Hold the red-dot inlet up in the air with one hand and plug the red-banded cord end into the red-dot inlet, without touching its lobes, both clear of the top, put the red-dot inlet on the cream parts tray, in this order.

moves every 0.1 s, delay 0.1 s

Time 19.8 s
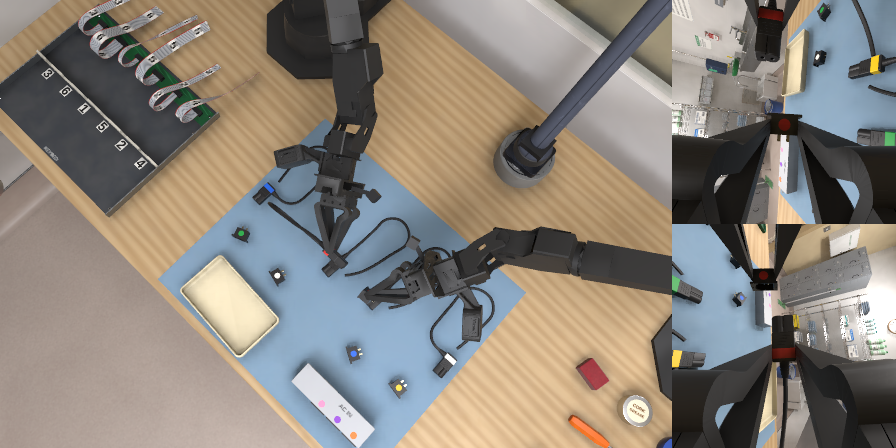C574 R496706297479534408474408472019 L511710285412539474531590529022

R503508485502498496500
R506508482502498496500
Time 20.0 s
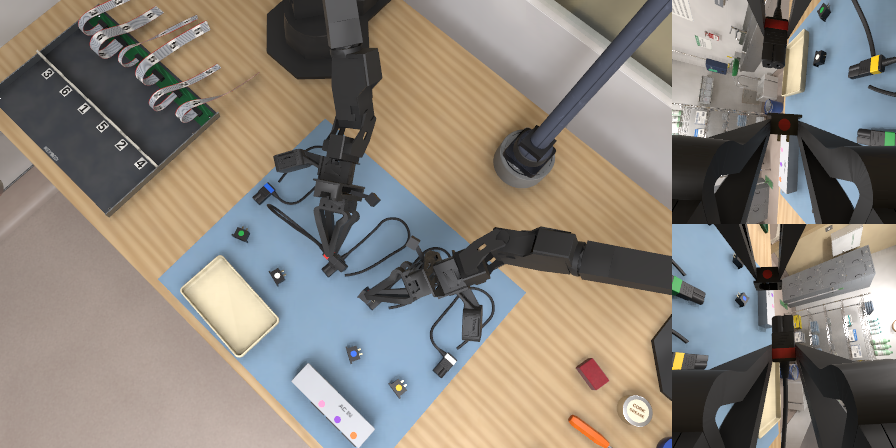C574 R496708296480536409472409470019 L511710285412539474531590529022

R508507481502498496500
R512504482
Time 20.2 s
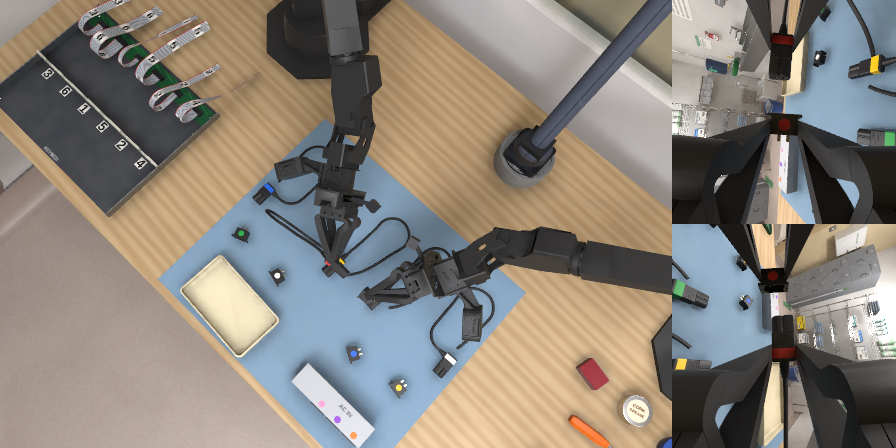C574 R497710293482538409470410468019 L511710285412539474531590529022

R514500484500498498500
R514497486
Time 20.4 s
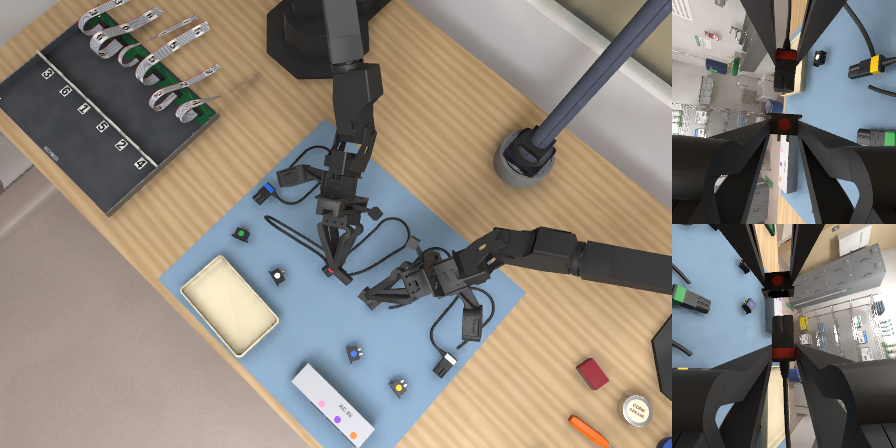C574 R498711291483539410469411467019 L511710285412539474531590529022

R511495488499499500500
R507494491
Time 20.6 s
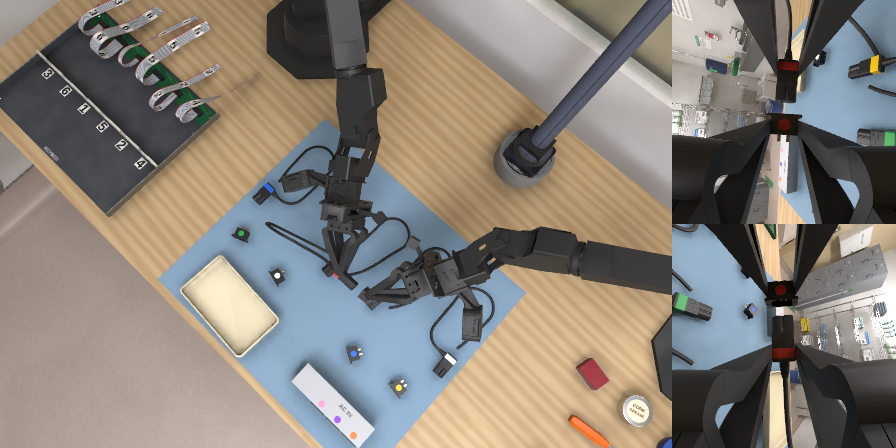C574 R500712290484540410469411466019 L511710285412539474531590529022

hold
hold
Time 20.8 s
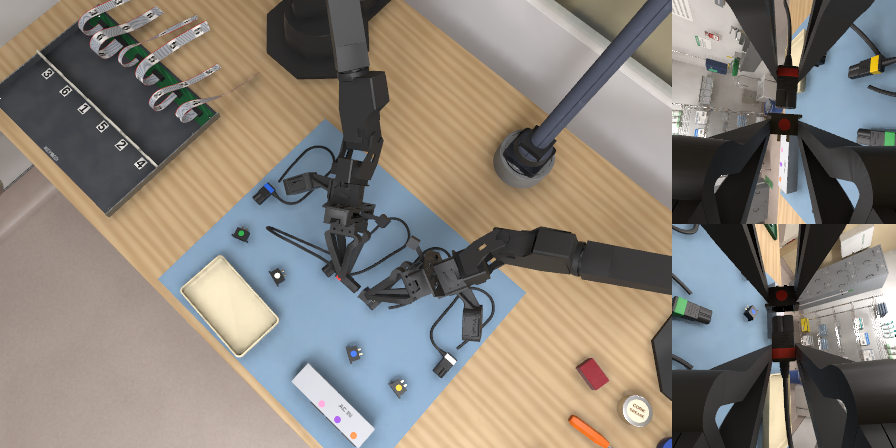C574 R501712289484540410469411466019 L511710285412539474531590529022

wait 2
R504493496498499500500
R505492495
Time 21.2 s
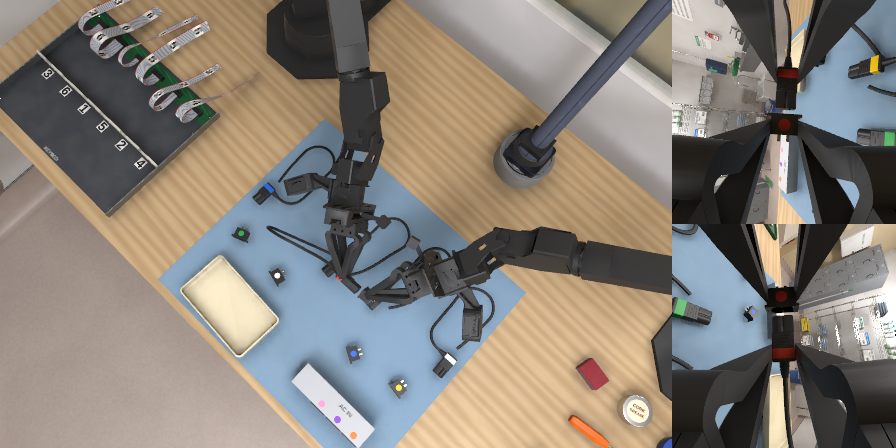C574 R501712289484540410469411466019 L511710285412539474531590529022

R506492495
R506492495
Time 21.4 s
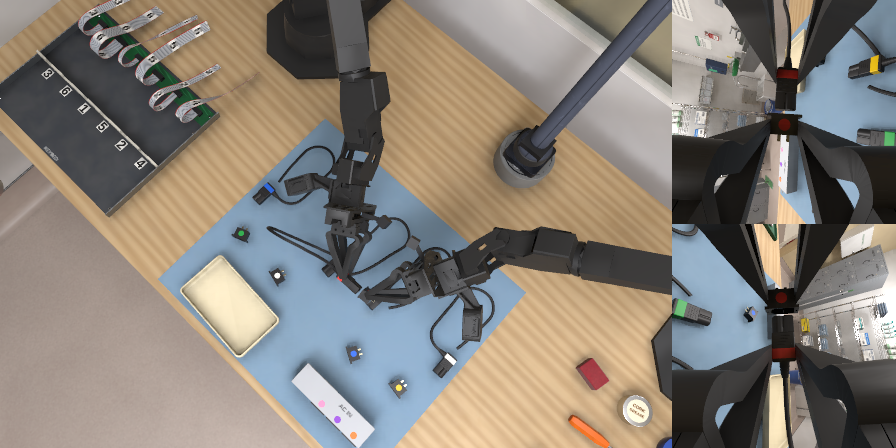C574 R502712288484540410469411466019 L511710285412539474531590529022

R506493495498499500500
R506493494
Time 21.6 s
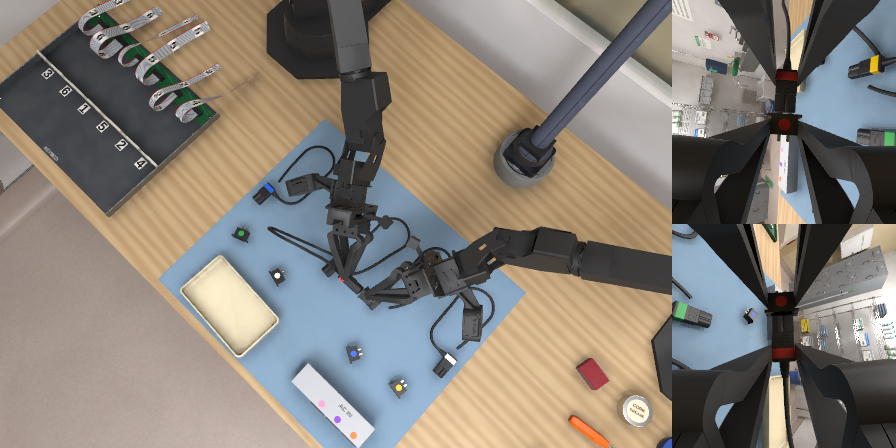C574 R502711288484540410469411466019 L511710285412539474531590529022

R506493493497498499500 L500475503
R506493493497497498500 L500475505
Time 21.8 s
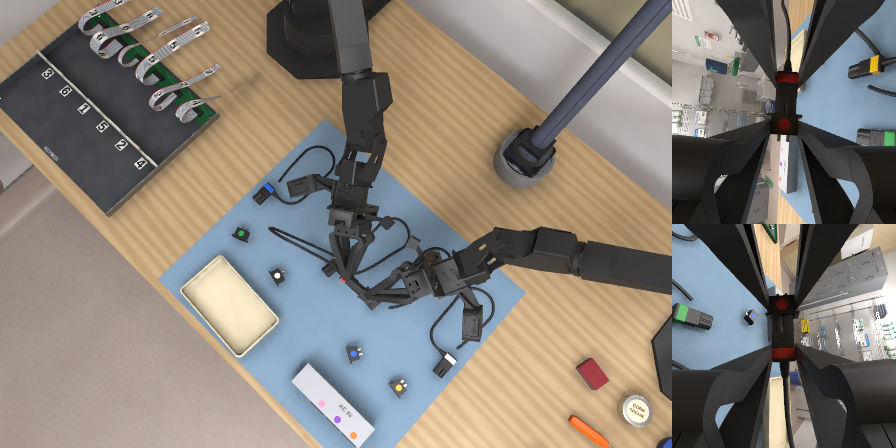C574 R503712288485540410470411466019 L511710285412539474531590529022

R509492492 L500474508501502505500
R513491492498496500500 L499473510501503505500
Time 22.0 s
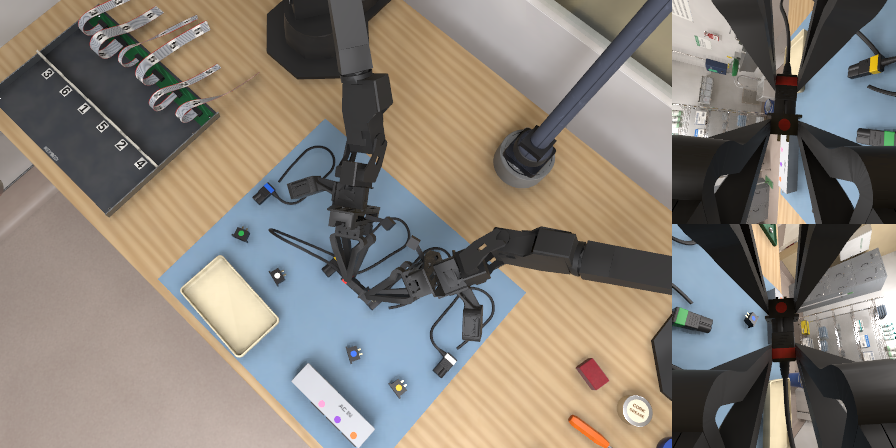C574 R503712287486539409469411466019 L511710285412539474532590529022

R513491493 L499473511
R513491494
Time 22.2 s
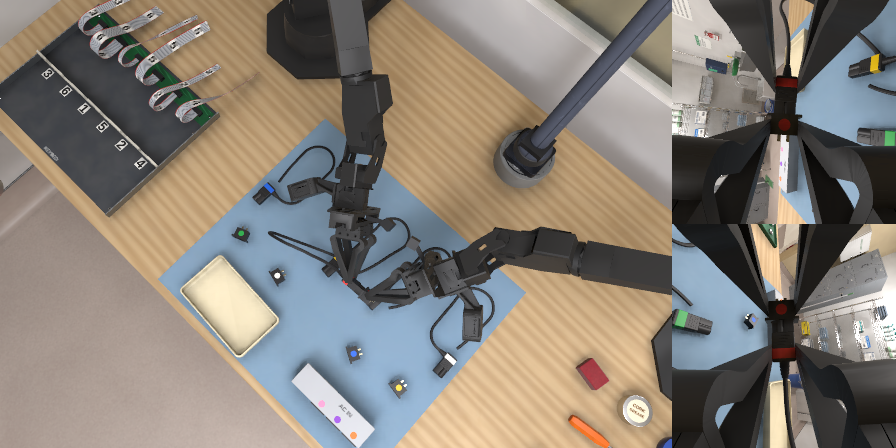C574 R504711287487539409469411466019 L511710284412539473532590529022

hold
hold
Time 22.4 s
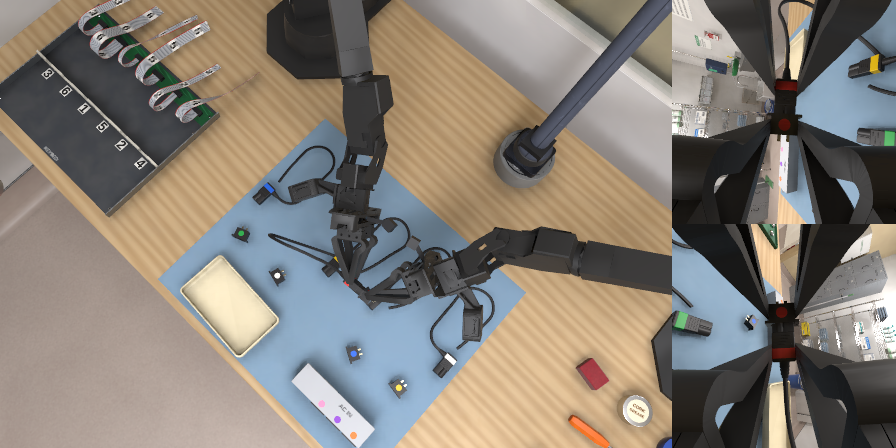C574 R504711286487539409469411466019 L511710285412539473532590529022

R513491495 L499473513502504505500
R515490494497497500500 L499473515
R517489494 L499472517502505505500
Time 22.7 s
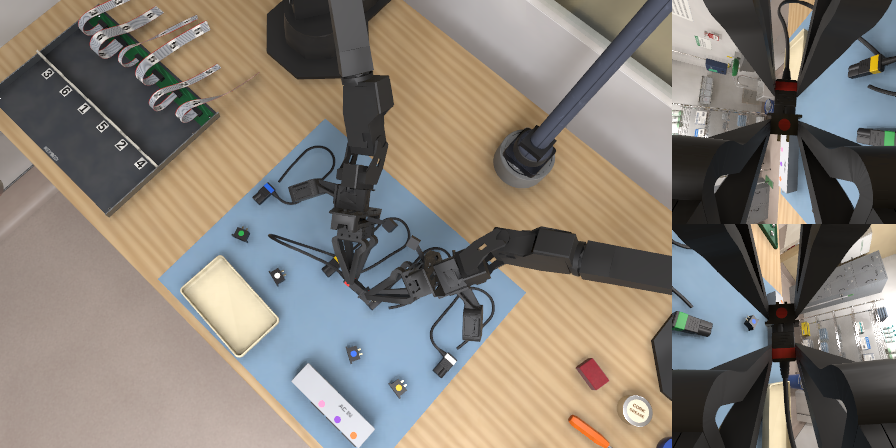C574 R504711286487539409469411466019 L511710285412539473532590529022

R519489493497496500500 L499472519
R521488493 L499471521502506505500
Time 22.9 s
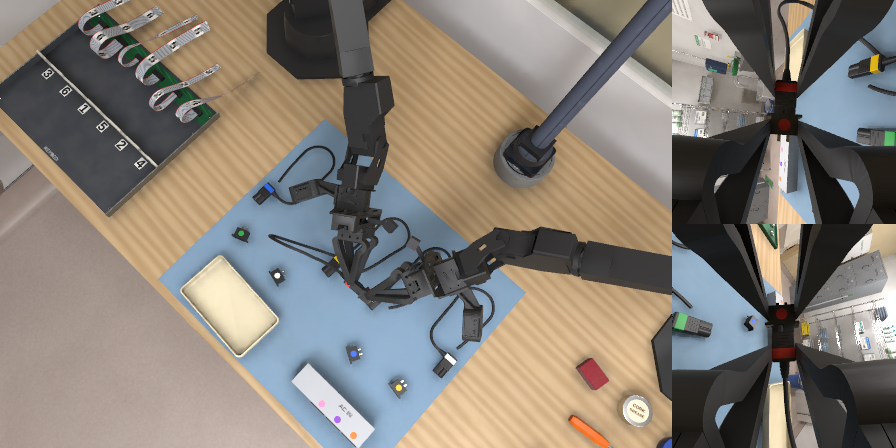C574 R504711286487539409469411466019 L511710284412539473532590529022

R523487493497495500500 L499471523502507506500
R526487493 L499471526
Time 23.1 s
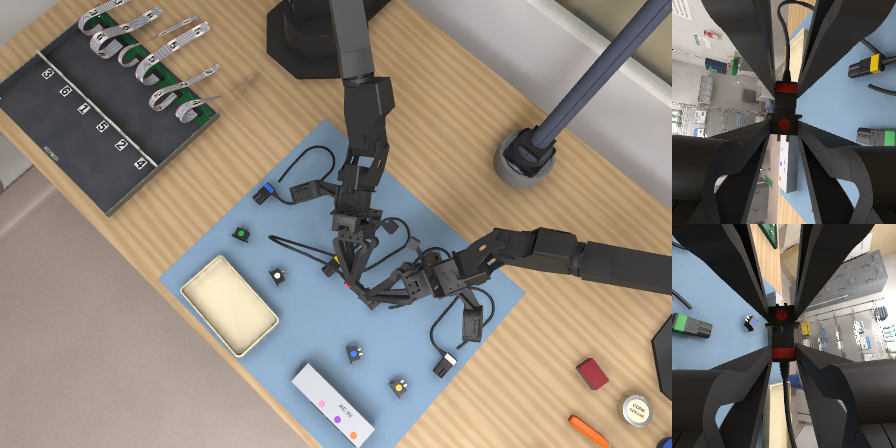C574 R505712286487540409469411466019 L511710284412540473532590529022

R528486493497494500500 L499470528502508506500
hold
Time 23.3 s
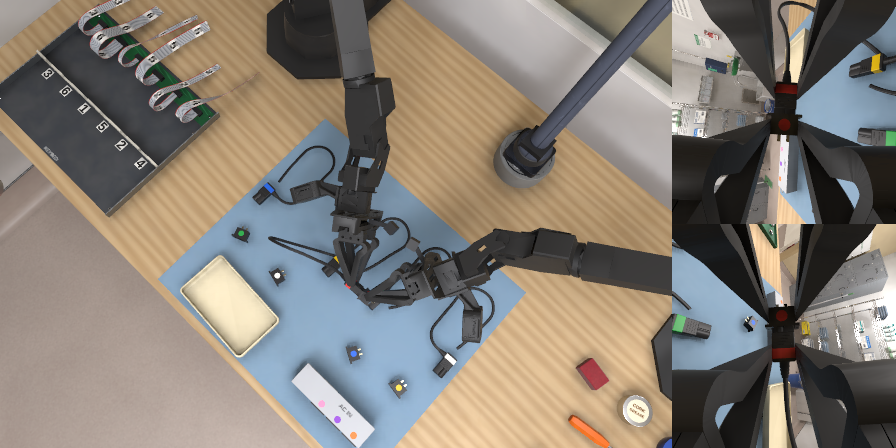C574 R505711285486540409469411466019 L511710284412539474531590529022

hold
L500471528
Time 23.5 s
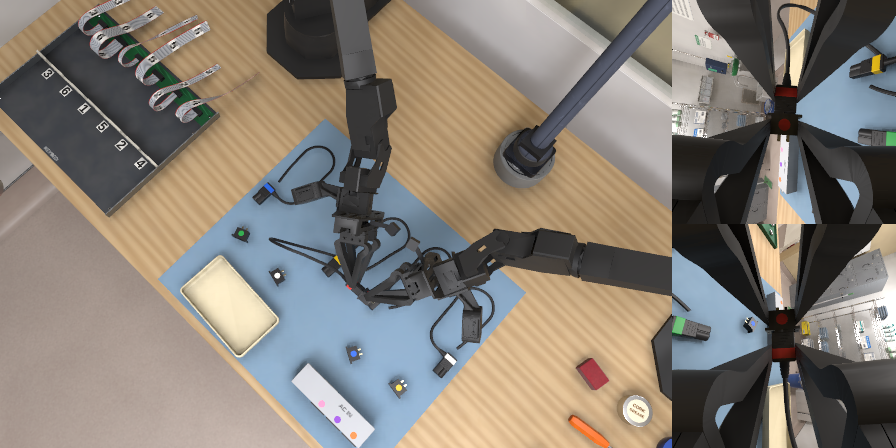C574 R505711285486540409469411466019 L511710284412539474531590530022

hold
R525487496 L500471527
R520488496497495500500 L500472522501506505500
R515488497497496500500 L499473515501504505500
R509489498497498500500 L499475508501502505500
R504489499497499500500 L499477502501500505500
R498490500497500499500 L499478496501499504500
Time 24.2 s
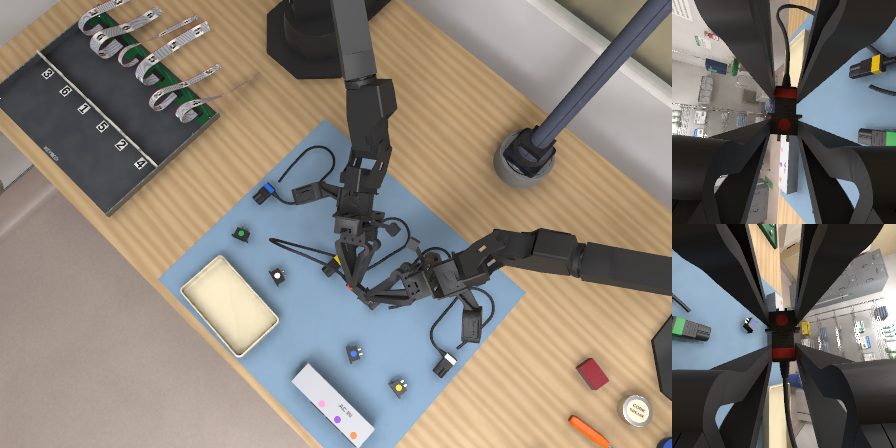C574 R505711285486540409469411466019 L511710284412539474532590529022

R493490501498502499500 L499479491501497504500
R492491501 L499480490
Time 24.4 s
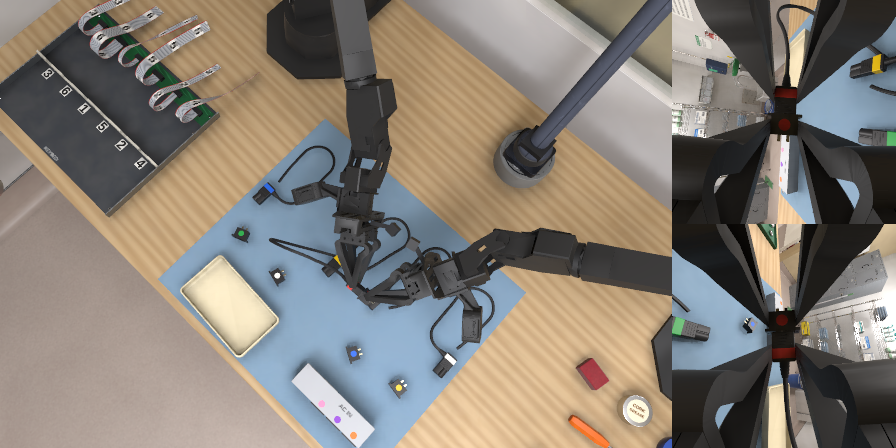C574 R505711285486539409469411466019 L511709284412539474531590529022

R491491501
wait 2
R495489501498501499500 L499479494501498504500
R498488500497500499500 L499478498501499504528
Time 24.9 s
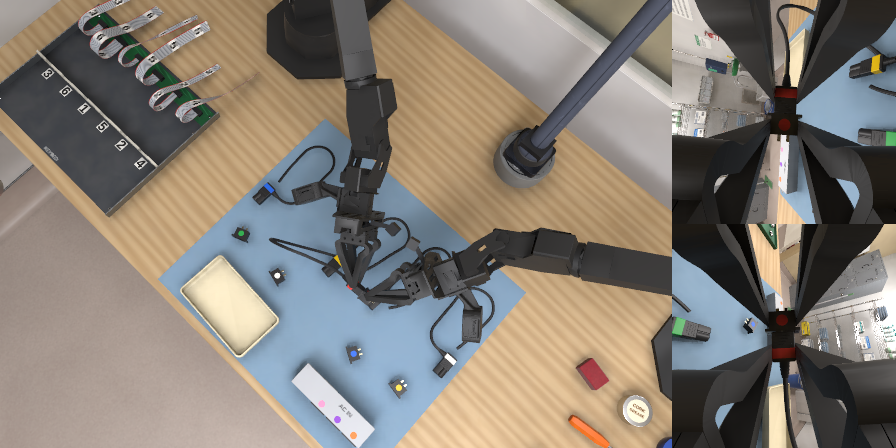C574 R505711285486539409469411466019 L511710284412539474531590529022

R499488500 L499478499
hold
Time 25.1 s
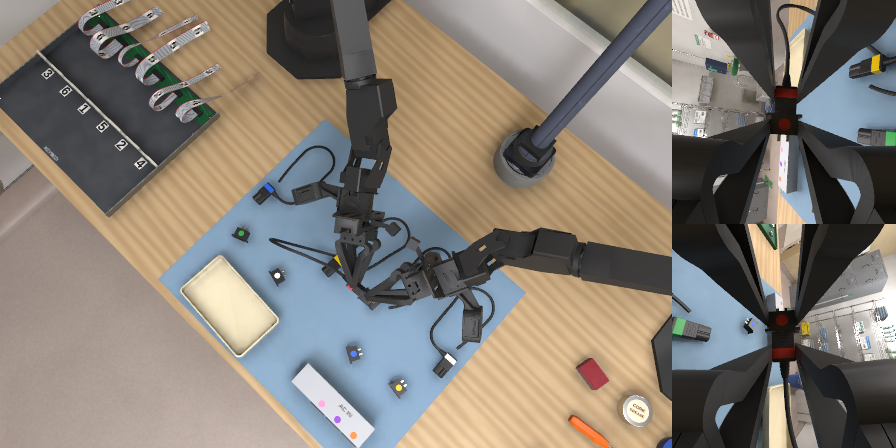C574 R505711285486540409469411466019 L511710284412539473531590529027

hold
hold
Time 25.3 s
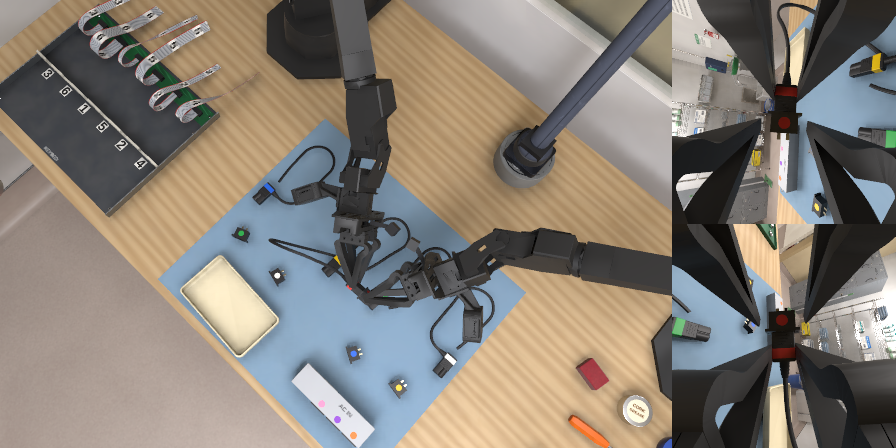C574 R505711285487539409469411466019 L511710284412539473531590529045

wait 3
R500487500 L500477500
R499485500 L508474500
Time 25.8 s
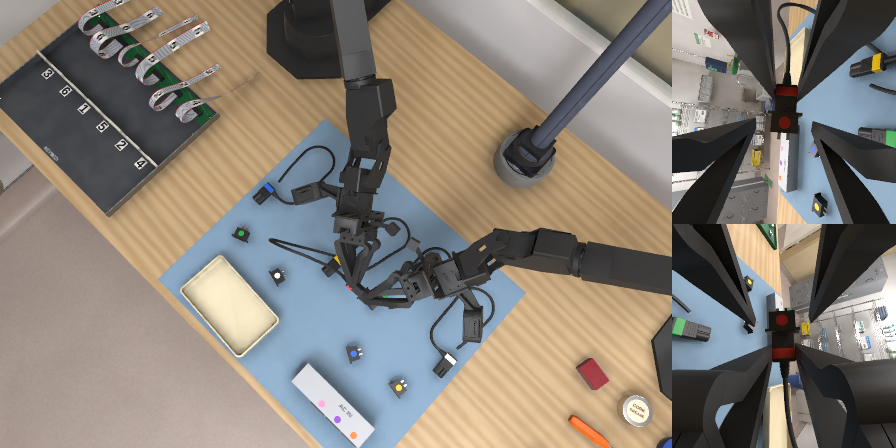C574 R505711285487539409469411466019 L511710284412539473531590530050

R499482500497500499500 L520470499
R498477499496499498500 L537464497
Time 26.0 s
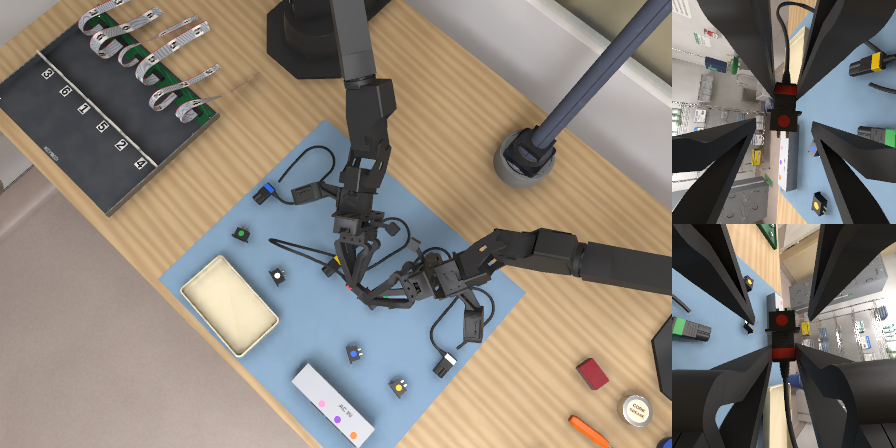C574 R505711285486540409469411466019 L512710284412540473532590529050

R496469499494499496500 L549459494501501505516
R491456498494498492500 L555457489
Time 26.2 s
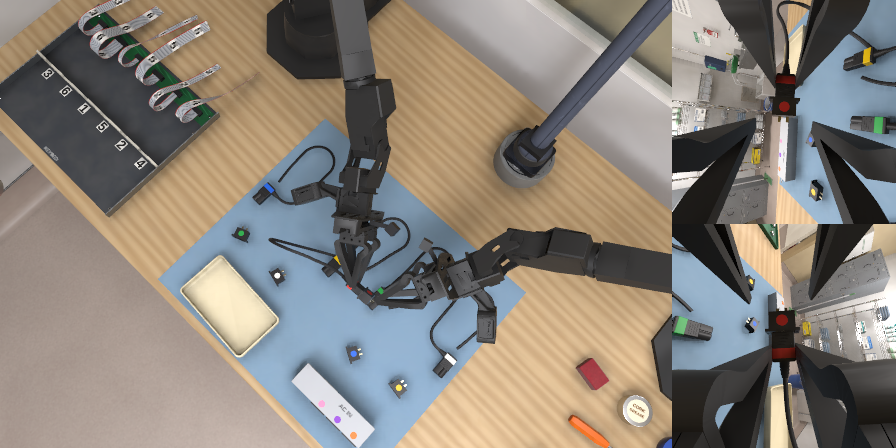C574 R505712285487540409468412465019 L517708283412540473532590530050

R485444498496496488500 L558458484
R475434496499495484500 L558461479501500505500
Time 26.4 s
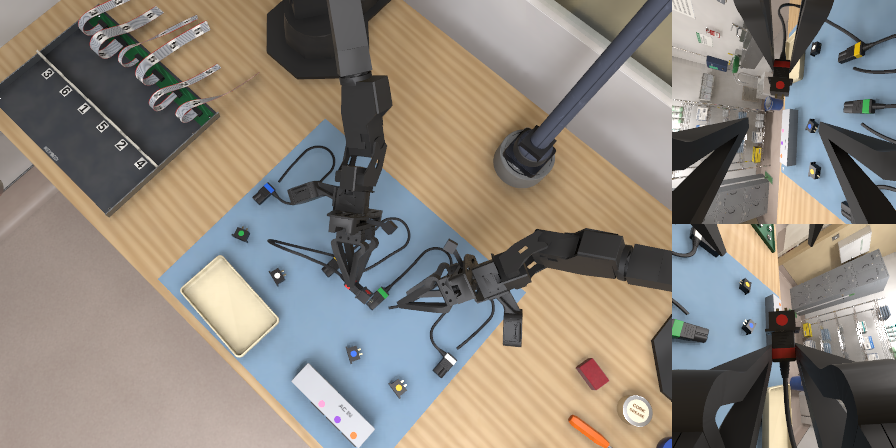C574 R504709285490540409465413465019 L526704281412539473532590529066

R464427493500494482500 L557464476
R452428491502495482500 L556468475
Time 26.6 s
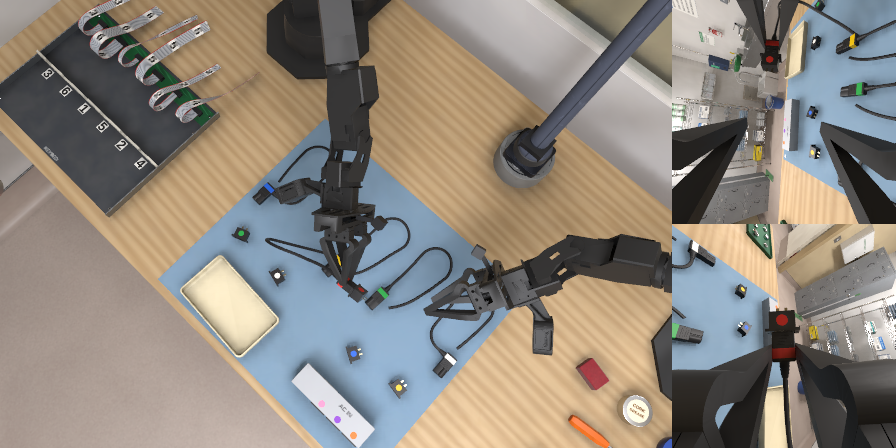C574 R500703285496544410459417462019 L535701278412539473531590530066

R443433490504496483500 L553470475
R435445491508498486500 L546473477
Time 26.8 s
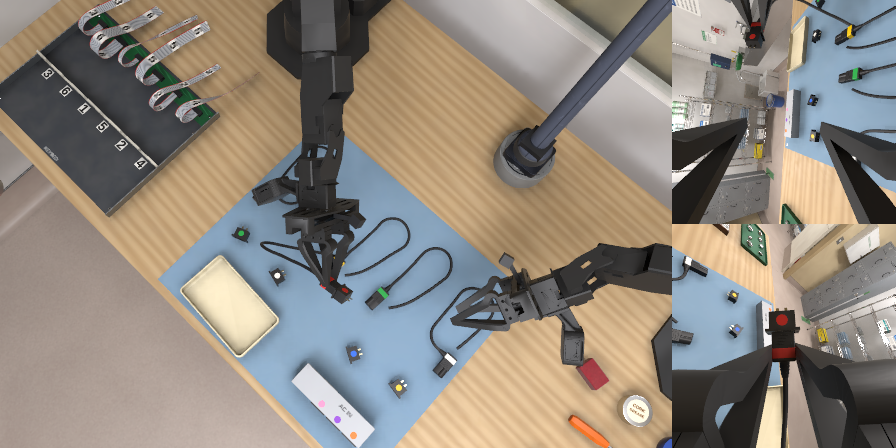C574 R494696283503547412451424457019 L543698274412539473530591530066

R431456492511498488500 L537477480
R432473493515498489500 L525482485
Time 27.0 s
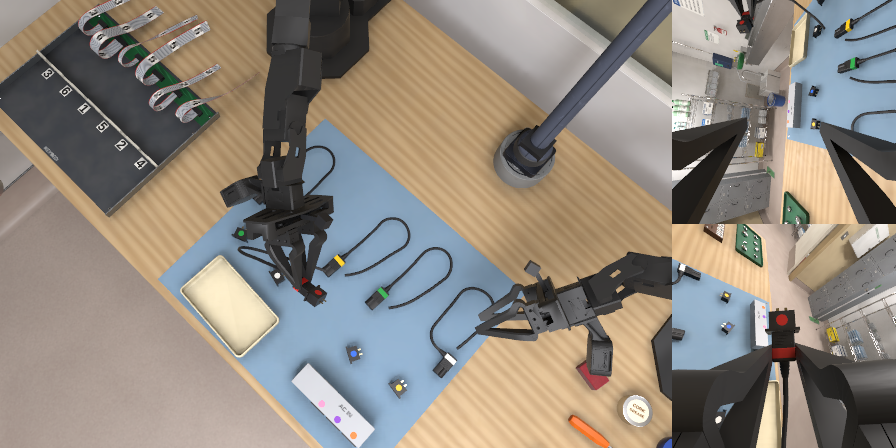C574 R484689282509551415446431453019 L550695271411538473530591530066

R437495492518498490500
R445511492520497491500
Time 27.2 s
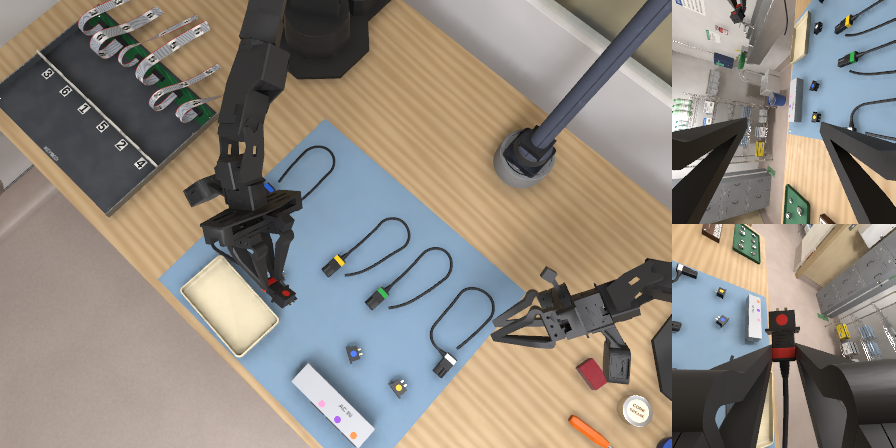C574 R474685281513558420442439446019 L554694269411538473530591530066

R454520492521497491500
R463527495521496492500
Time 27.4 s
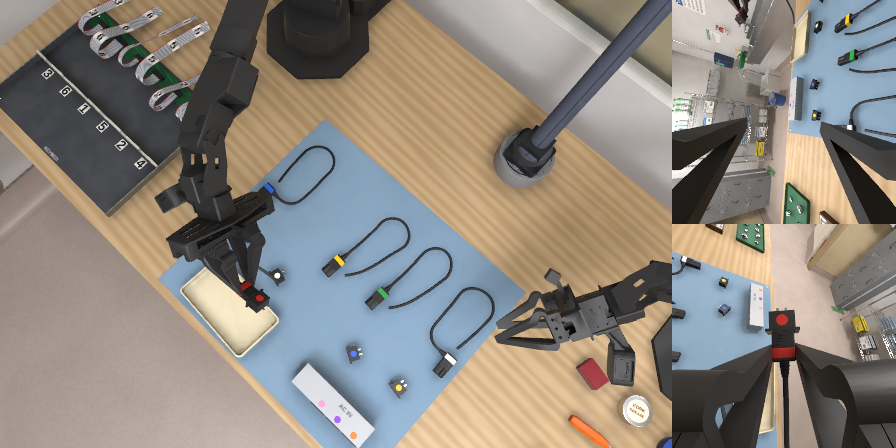C574 R466688280518566427440448439019 L554694268411538473530591530066

R471531497521495492500
R479535498521495493500
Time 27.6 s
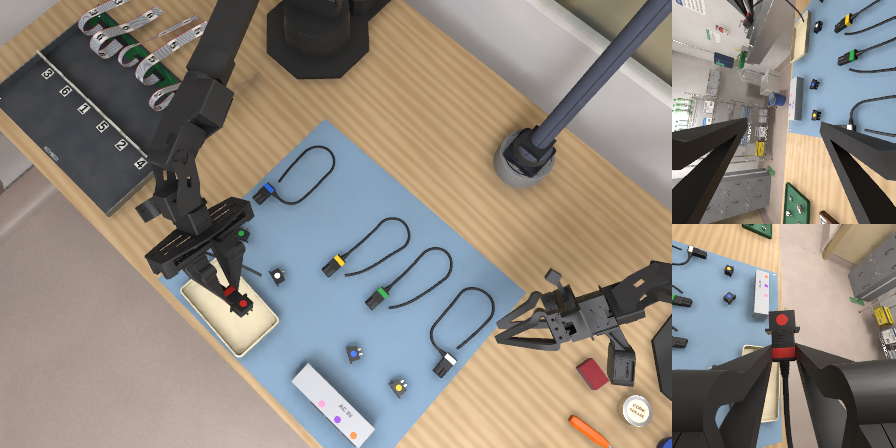C574 R460693279523573436439460432019 L554694268411538473530591530066

R484539498520495493500
R489547498518496493500
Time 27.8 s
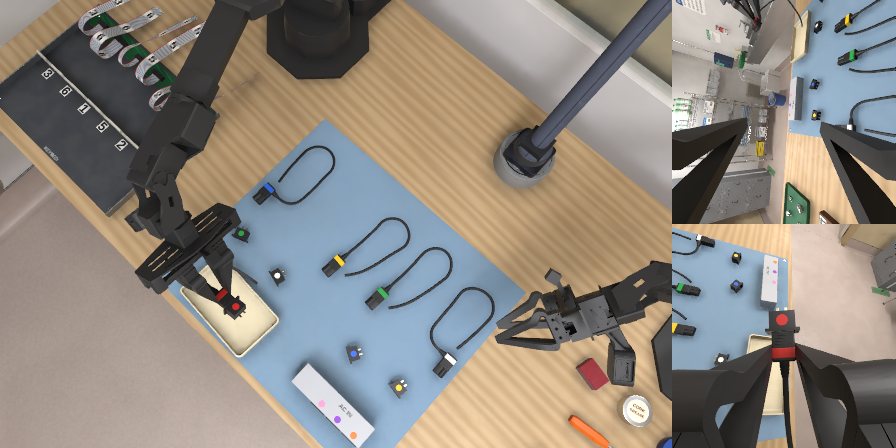C574 R457700279528580446440471426019 L554694268411538473530591530066

R491554498515498494500
R494556499512500495500
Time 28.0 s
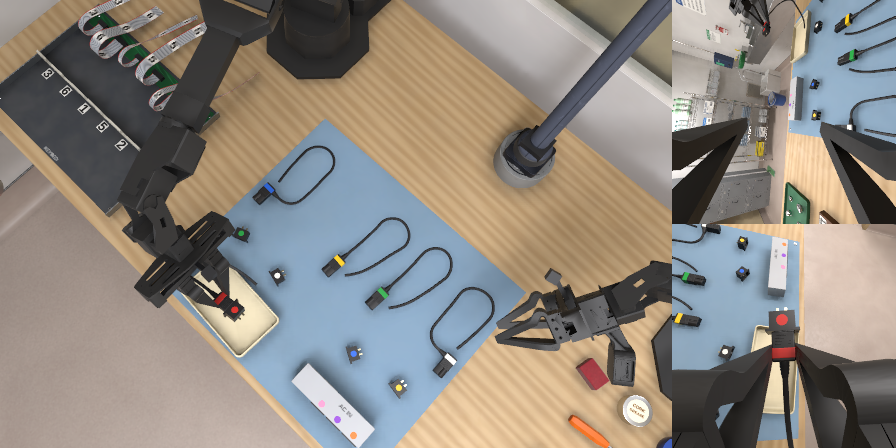C574 R456708279532583456440482422019 L554694268411538473530591530066

R496551499509500496500
R498541499507500497500
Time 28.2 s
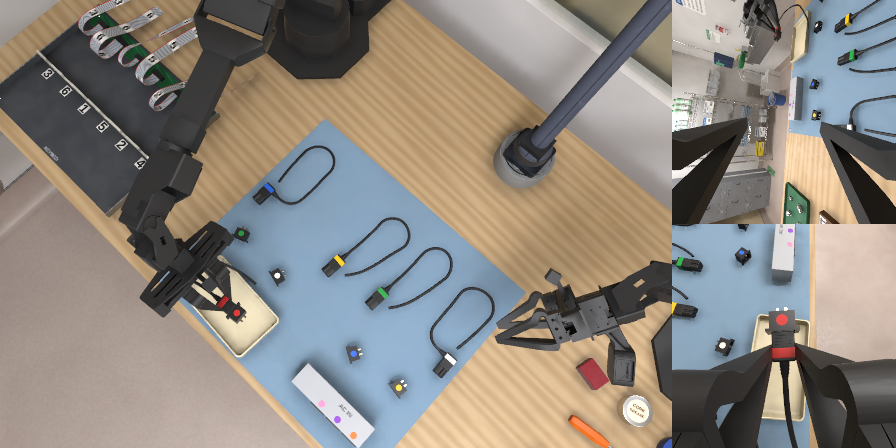C574 R455719279535586462440489421019 L554694268411538473530591530066

R499529497504500498500
R499516497502500499500
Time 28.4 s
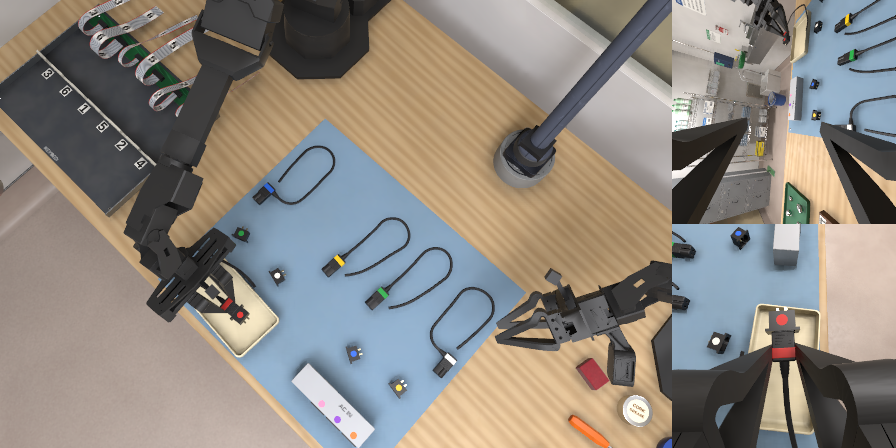C574 R455726279537587466440494420019 L554694268411538473530591530066

hold
hold
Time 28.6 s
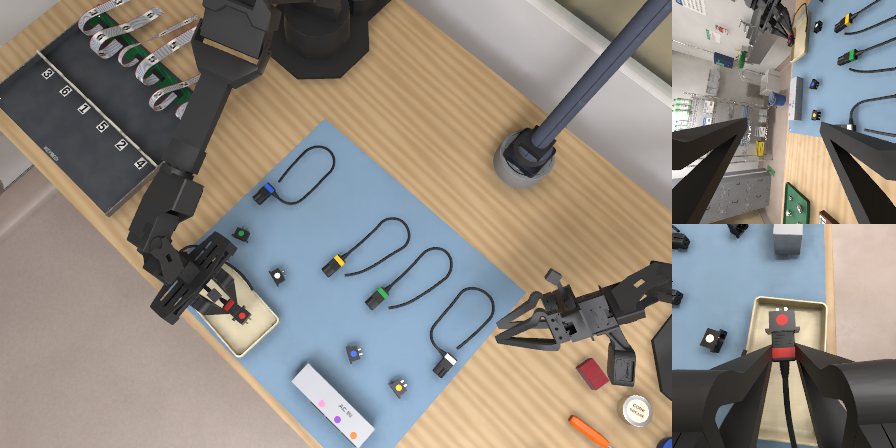C574 R455730280538587468440497420019 L554694268411538473530591530066

hold
R501497493
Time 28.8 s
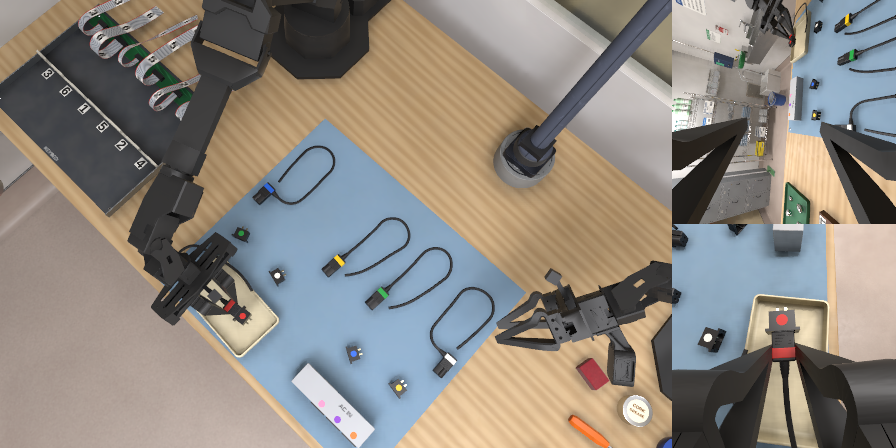C574 R455731280538587468440497420019 L554694268411538473530591530066

R503501491498499502500
R504506489498498502500
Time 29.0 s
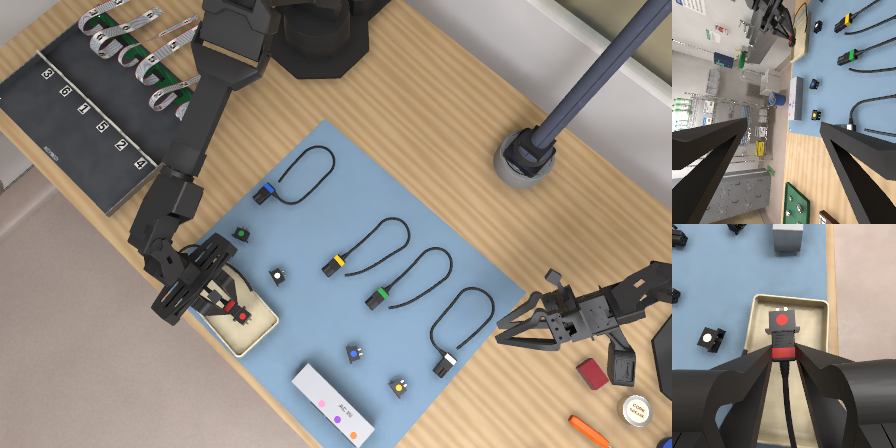C574 R455731279538587468440497420019 L554694268411538473530591530066

R505510490498498502500
R504513494499498501500
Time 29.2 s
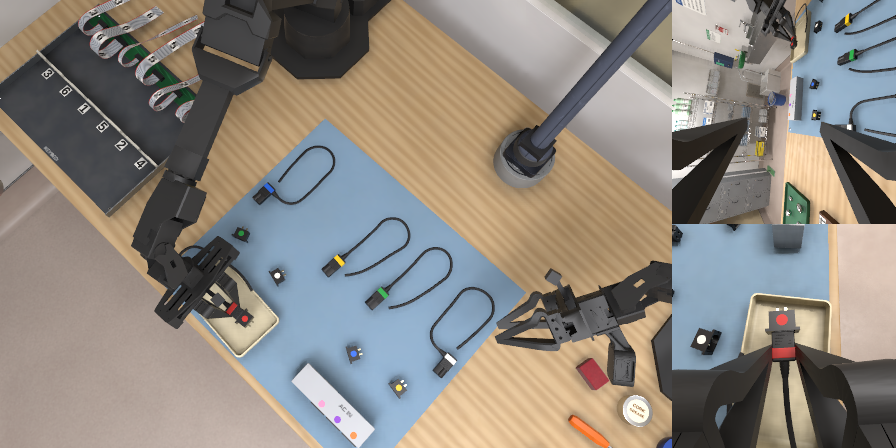C574 R456733278538587469441497419019 L554694268411538473530591530066

R504514497500499500500
R503511499
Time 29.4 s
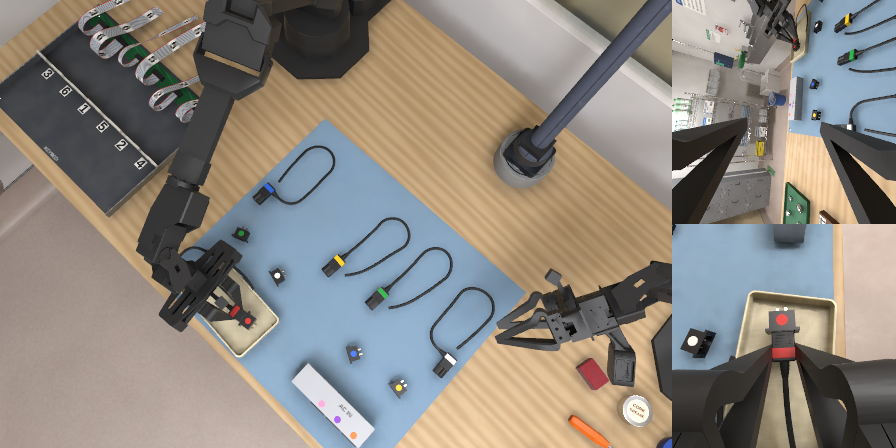C574 R457736278538588470442497419019 L554694268411538473530591530066

R503507499
R502503499
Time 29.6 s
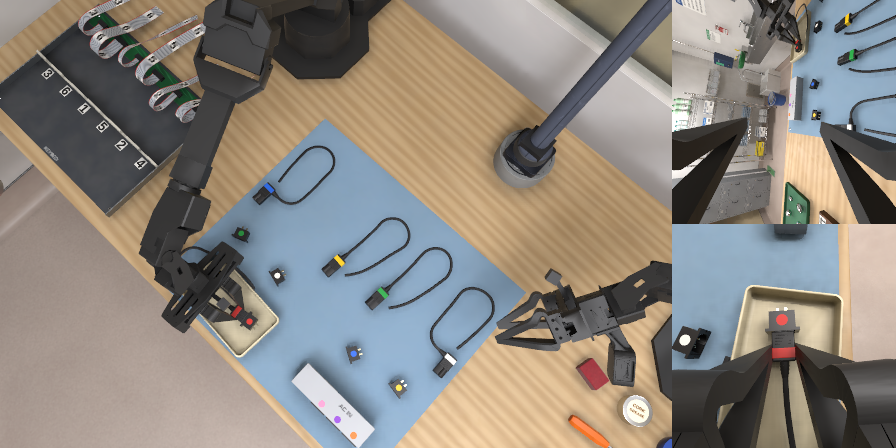C574 R457738278538588470442498419019 L554694268411538473530591530066

hold
hold
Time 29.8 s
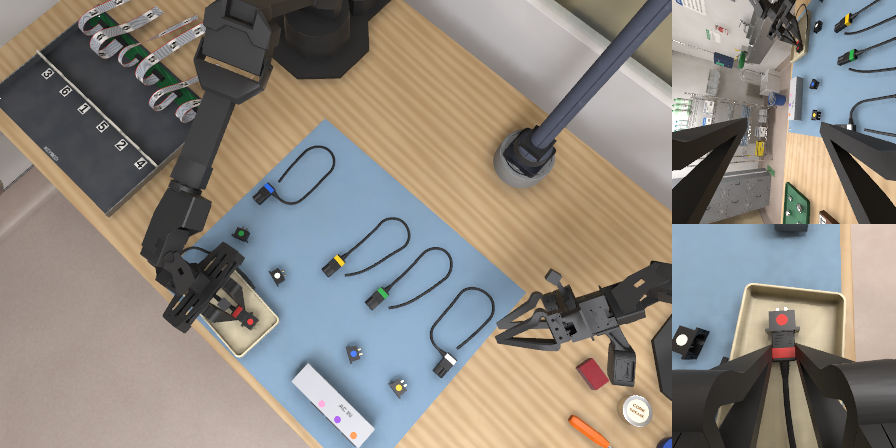C574 R457739278538588470442497419019 L554694268411538473530591530066

hold
R499486496497500501500
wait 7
R499486496497500501519
hold
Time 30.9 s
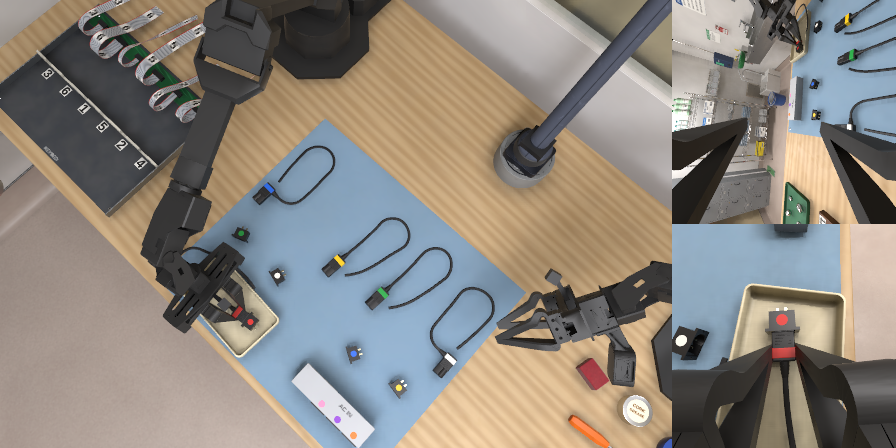C574 R457739278538587470442497419019 L555694268411538473530591530066

hold
hold
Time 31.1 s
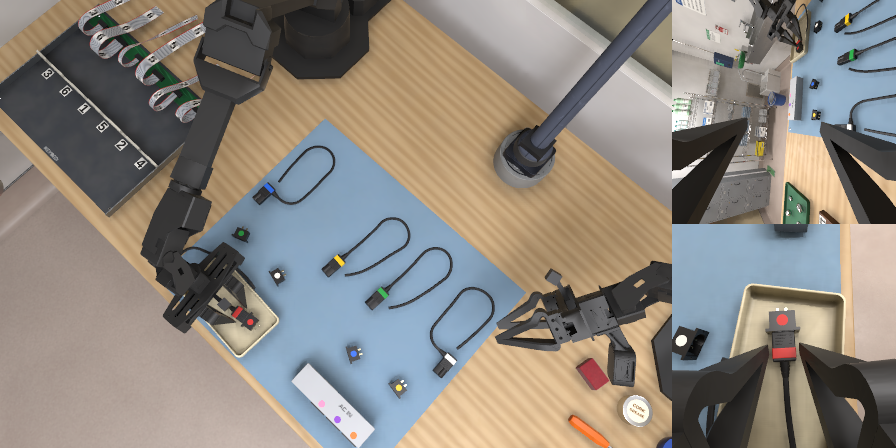C574 R457739278538587470442497419032 L555694268411538473530591530066

R498485497
R497484502499500501500
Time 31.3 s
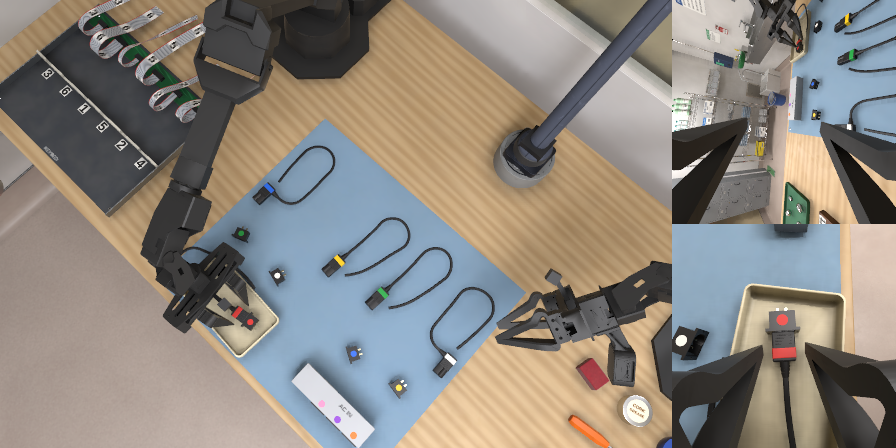C574 R457739278538587470442497419038 L555694268411538473530591530066

R495479507
R491466513499500500500
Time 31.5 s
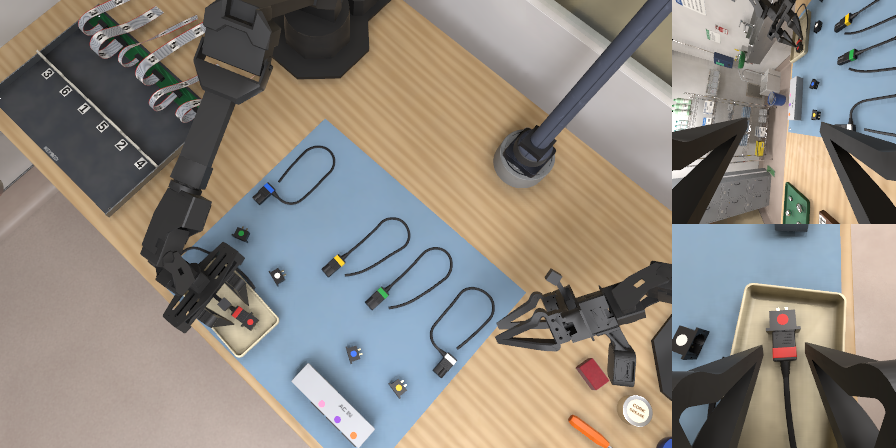C574 R457739278538588471442498419038 L555694268411538473530591530066

R488449517
R487432524
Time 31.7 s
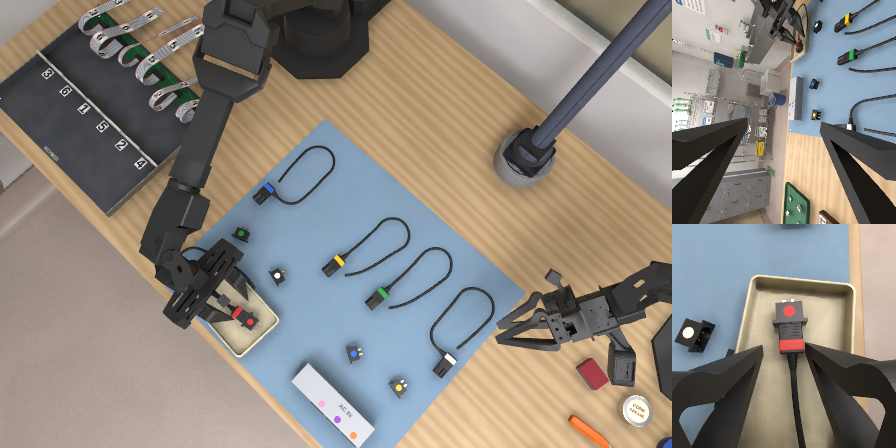C574 R457739281539588473442501419038 L555694268411538473530591530066

R490423529495500502528
R493422535
